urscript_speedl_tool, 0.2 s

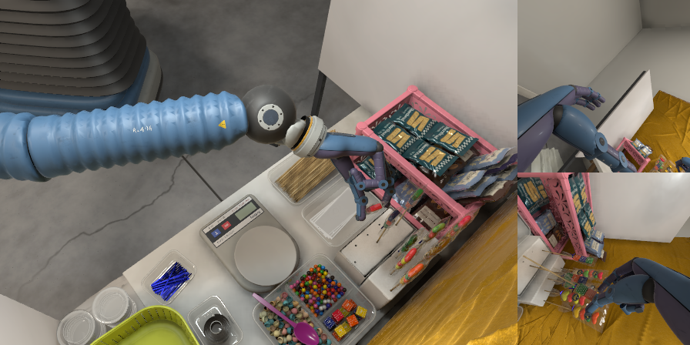R 195 586 288, 42 64 -64, 90 -20 39, 17, tips 17 19 145, 14 63 142, 7 37 74, -8 29 61. L -96 621 1004, 50 -17 -85, -80 29 -52, 116, tips 15 27 139, 23 -111 142, 6 -111 142, -11 -111 137. Camera 866, 1 86 51, 100 -1 0

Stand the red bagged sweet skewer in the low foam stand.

speedl(in_tool([0.029, 0.097, -0.029, -0.18, -0.41, -0.55]), a=5) # right
rq_move(253) # right
set_thumb([0.000, 0.000, 0.000]) # right
set_index([0.000, 0.000, 0.000]) # right
set_middle([0.000, 0.000, 0.000]) # right
set_ring([0.000, 0.000, 0.000]) # right
speedl(in_tool([0.000, 0.000, 0.000, 0.00, 0.00, 0.00]), a=5) # left
rq_move(0) # left
set_thumb([0.000, 0.000, 0.000]) # left
set_index([0.000, 0.000, 0.000]) # left
set_middle([0.000, 0.000, 0.000]) # left
set_ring([0.000, 0.000, 0.000]) # left
